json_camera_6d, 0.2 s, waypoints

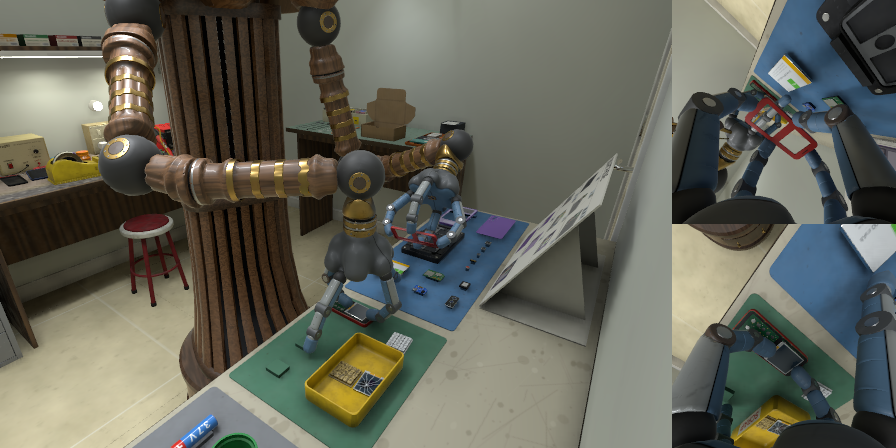R 46 173 769, 2 90 44, 77 27 -58, 37, tips 0 -28 163, 136 0 166, 0 28 163, -140 0 160. L 182 25 886, -45 80 -40, 38 57 73, 41, tips 0 30 178, 62 0 178, 0 -31 178, -61 0 178. Camera 484, 1 -91 -41
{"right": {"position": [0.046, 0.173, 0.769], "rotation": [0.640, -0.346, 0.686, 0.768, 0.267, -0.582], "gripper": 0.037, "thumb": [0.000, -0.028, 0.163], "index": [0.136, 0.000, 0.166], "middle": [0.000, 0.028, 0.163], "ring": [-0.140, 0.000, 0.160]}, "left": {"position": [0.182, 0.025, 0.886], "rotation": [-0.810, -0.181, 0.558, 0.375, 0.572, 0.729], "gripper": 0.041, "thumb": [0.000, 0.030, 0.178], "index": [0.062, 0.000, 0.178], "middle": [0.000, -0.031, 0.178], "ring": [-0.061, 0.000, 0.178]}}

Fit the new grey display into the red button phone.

{"right": {"position": [0.045, 0.174, 0.770], "rotation": [0.640, -0.346, 0.686, 0.768, 0.268, -0.582], "gripper": 0.022, "thumb": [0.000, -0.022, 0.160], "index": [0.140, 0.000, 0.162], "middle": [0.000, 0.018, 0.158], "ring": [-0.140, 0.000, 0.161]}, "left": {"position": [0.182, 0.025, 0.886], "rotation": [-0.809, -0.181, 0.559, 0.375, 0.572, 0.729], "gripper": 0.026, "thumb": [0.002, 0.003, 0.162], "index": [0.008, -0.001, 0.154], "middle": [0.000, 0.012, 0.150], "ring": [-0.010, 0.000, 0.156]}}
